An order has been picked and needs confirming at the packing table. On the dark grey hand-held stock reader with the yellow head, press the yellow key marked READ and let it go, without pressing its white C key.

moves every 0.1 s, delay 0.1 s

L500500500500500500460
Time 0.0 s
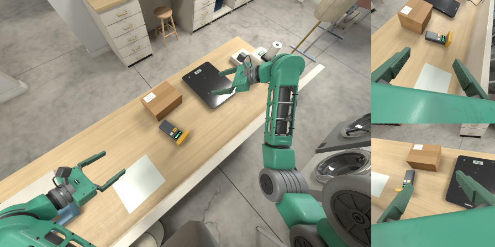C569 R540618348430565529537498593104e581610241 L433627260547562563581499441104e479610168

L508503507500499500460
L519508517499498501460
L530515526497497501500
L535519531497496502460
L537522533498496502460
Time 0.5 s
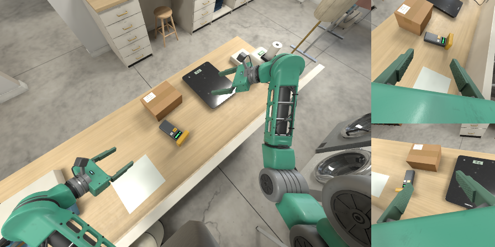C569 R539618348430565529537498593104e581610241 L444632270543564563583499444079e484612166

L538524532498496502460
L537526531497496502460
L536527531497496502460
L535528531498495502460
L534530530498495502460
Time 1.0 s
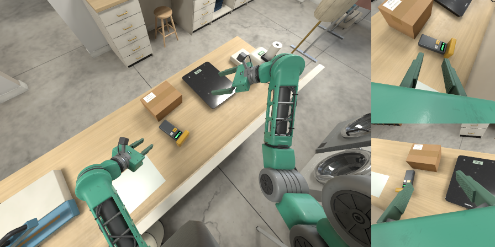C569 R540618348430565529537498593104e581610241 L464646287536569563587499451034e487615165

L533533530497496501466
L531533530497496501500
L528533529498496502500
L526533526498496502500
L520529523498496501500
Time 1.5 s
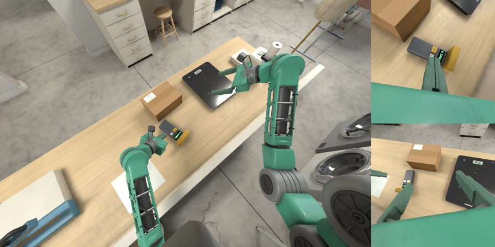C569 R540618348430565529537498593104e581610241 L480664302530573561590500457000e486618172

L515524519499497501500
L509515512499498501500
L503507505
hold
hold
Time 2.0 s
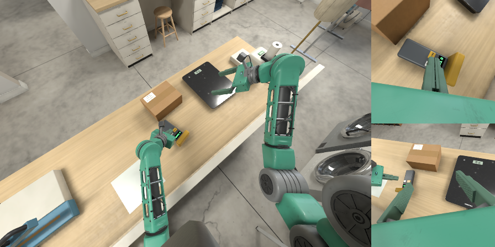C569 R539618348430565529537498593104e581610241 L484670308527575561591500460000e486618177

L501502501
L504511508
L508520516
L509523520
L509521519
